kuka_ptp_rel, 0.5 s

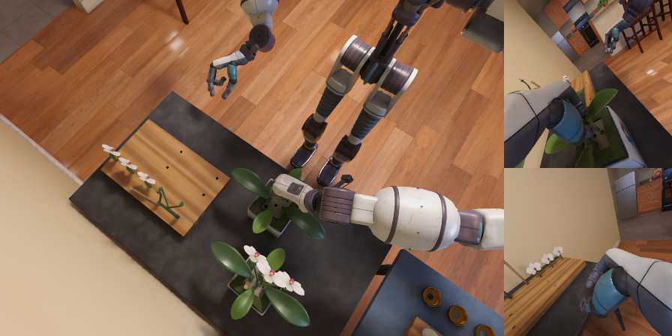R joints -45 59 -6 130 -41 -57 168, 342 -427 133, 74 27 -62, 34 -94 0, 12, tips 21 35 153, 23 81 155, 9 54 93. L joints 70 44 -88 109 80 -39 -29, 547 -1 192, 10 -9 -99, -7 99 -10, 0, tips 22 -46 152, 24 -72 154, 8 -56 79. Torso joints 567. Base. Camera 786 57 1147, -26 -19 -95, -59 81 0

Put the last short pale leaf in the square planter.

R: GRIP(12.1)
L: PTP_REL {A1 -0.79, A2 -0.29, A3 -0.17, A4 -0.76, A5 -0.29, A6 0.59, A7 -0.62}
L: GRIP(0.5)
